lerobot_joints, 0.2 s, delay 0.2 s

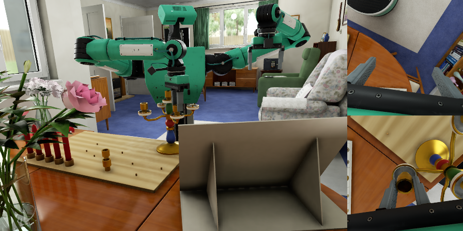R joints 105 12 -95 93 104 -87 -42, 544 49 221, 1 0 -100, -85 -53 -1, 29. L joints 11 108 17 127 122 -101 41, 353 407 344, 0 0 -100, 0 100 0, 110. Torso joints 476. Base. Camera 1427 134 427, -96 -11 -26, -10 99 -5
{"right_j1.pos": 104.9, "right_j2.pos": 12.1, "right_j3.pos": -94.9, "right_j4.pos": 92.8, "right_j5.pos": 103.7, "right_j6.pos": -87.3, "right_j7.pos": -42.3, "right_grip.pos": 27, "left_j1.pos": 11.0, "left_j2.pos": 108.5, "left_j3.pos": 17.5, "left_j4.pos": 126.6, "left_j5.pos": 122.2, "left_j6.pos": -100.7, "left_j7.pos": 40.8, "left_grip.pos": 100, "t1.pos": 475.9, "forward.pos": 0.0, "left.pos": 0.0, "turn_left.pos": 0.0}

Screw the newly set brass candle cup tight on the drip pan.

{"right_j1.pos": 108.4, "right_j2.pos": 11.8, "right_j3.pos": -99.2, "right_j4.pos": 93.0, "right_j5.pos": 107.5, "right_j6.pos": -83.9, "right_j7.pos": 12.8, "right_grip.pos": 16, "left_j1.pos": 11.2, "left_j2.pos": 108.4, "left_j3.pos": 17.5, "left_j4.pos": 126.6, "left_j5.pos": 122.3, "left_j6.pos": -100.8, "left_j7.pos": 40.8, "left_grip.pos": 100, "t1.pos": 475.3, "forward.pos": -0.2, "left.pos": 0.0, "turn_left.pos": 0.0}
